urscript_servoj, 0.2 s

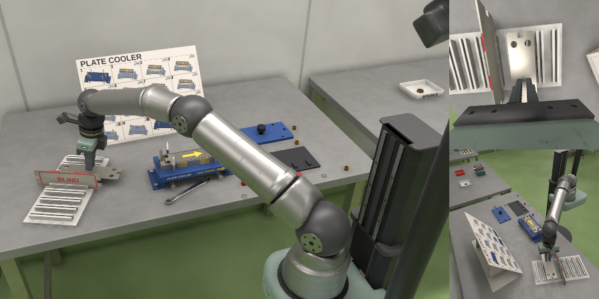R joints 54 60 2 48 4 63 -32, 500 -579 51, 17 -7 -98, -39 -92 0, 9. Torso joints 462. Camera 461 558 856, -27 -77 -57, -95 32 2
servoj([0.9428, 1.0559, 0.0371, 0.8326, 0.0693, 1.0917, -0.5521])
rq_move(234)
set_torso([0.462])

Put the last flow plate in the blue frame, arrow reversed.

servoj([0.9198, 1.0882, 0.0042, 0.7288, 0.0352, 1.2641, -0.5253])
rq_move(233)
